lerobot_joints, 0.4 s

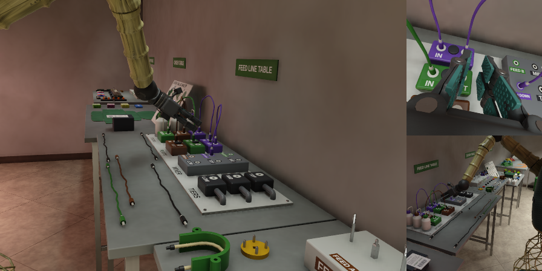R joints 128 13 24 106 49 50 -46, 891 -177 132, 77 -28 -58, -34 -94 0, 20. Torso joints 623. Camera 214 -1279 378, 54 82 -22, 84 -54 4
{"j1.pos": 127.9, "j2.pos": 12.7, "j3.pos": 24.0, "j4.pos": 106.2, "j5.pos": 48.8, "j6.pos": 50.0, "j7.pos": -45.9, "grip.pos": 18, "t1.pos": 623.4}

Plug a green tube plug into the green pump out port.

{"j1.pos": 131.6, "j2.pos": 11.4, "j3.pos": 26.5, "j4.pos": 107.9, "j5.pos": 73.8, "j6.pos": 53.6, "j7.pos": -51.2, "grip.pos": 18, "t1.pos": 623.1}
